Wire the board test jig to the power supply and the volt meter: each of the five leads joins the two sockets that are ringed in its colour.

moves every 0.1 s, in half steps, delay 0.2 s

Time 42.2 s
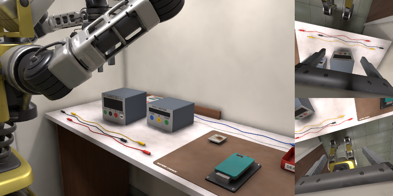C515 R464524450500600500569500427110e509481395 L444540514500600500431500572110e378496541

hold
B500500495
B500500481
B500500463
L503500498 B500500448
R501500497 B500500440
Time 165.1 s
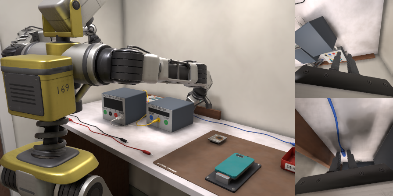C515 R556605563477585547428517433020e544538473 L446550586534594509477499597021e367508544

hold
hold
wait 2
R496478498
R492450493 L504502499500502500479
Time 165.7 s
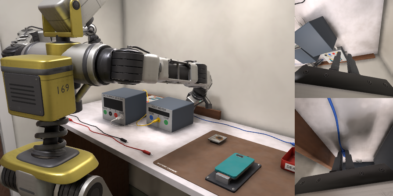C515 R556605563477585547428517433010e545538473 L446550586534594509477499597021e367508544

R485420484490510497500 L523504487502508499500
R475406471479520496500 L547510476506518498500
R468400464475528497500e514402479 L572516465510530497500
R464400460475532497500 L590520456514540495500
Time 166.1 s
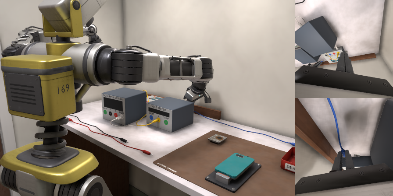C515 R554596562480587545426516435010e549530469 L449550585535594508479499598000e368508544

R460400455479536499500 L601522451516548495500
R454404452482540499500 L604522448520554493500
R446412448486544501500 L604522448523560490500
R436420443488546501500 L602522450526562491500
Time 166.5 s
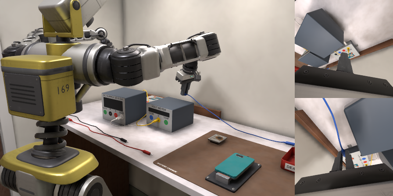C515 R546574553491594533413509452010e551510464 L467554576539592507508490599000e379510547

R427434437490546503500 L604522448526560491500
R421450432492546503500e488442471 L604524448527560489500
R414468430497548502500e485444471 L602526450529558488500
R410482428500548503500 L602526450529556488500
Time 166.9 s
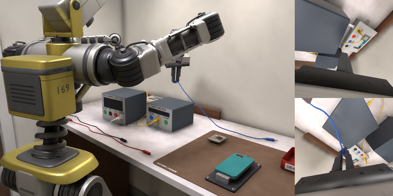C515 R533556541501597526402505483010e550496457 L490559565547588503549471582000e394514548

R410500428501548502500 L601528451527550489500
R411516430504548502500 L596530454527544489500
R414540437507546500500 L581532461521534491500
R427562447510544497500e456468538 L564534469515526493500
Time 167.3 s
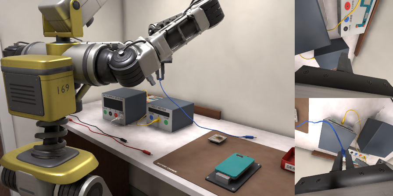C515 R514552525509597524402504519010e547485452 L513565554555584499574452547000e411520545

R449586466512542496500 L545534480511516494500
R471602482516540495500 L529534488506506498500
R488606494518534494500 L514532495503502500500
R497600502518530491500e468558587 L503528498
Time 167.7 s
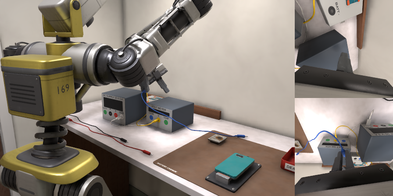C515 R499565514520594527414504550010e538479460 L528572546559581498579444524000e424525539

R503586508516524491500e490582573 L498522501
R506572511514516492500e504592552 L498520501
R507554510509508496500e518580527 L498522497
R507538510e522562509 L496532495
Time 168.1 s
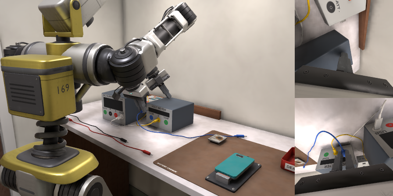C515 R497587514533589533427502568010e531491478 L529578546559581498579443522000e426528538

R508520507e514534499 L495536494
hold
hold
R501500502
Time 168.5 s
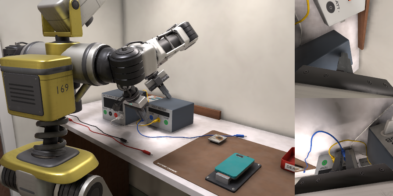C515 R499596515536586535429500571010e535505482 L529578546561579499578441522000e425529539

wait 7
R504502502
hold
R502502503
hold
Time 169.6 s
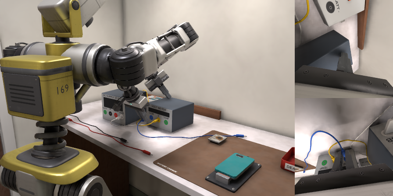C515 R499596515536586535429500571010e535505481 L529578546561579500577440521000e424529539

hold
R507502510501502502500
R512502519
R513502517
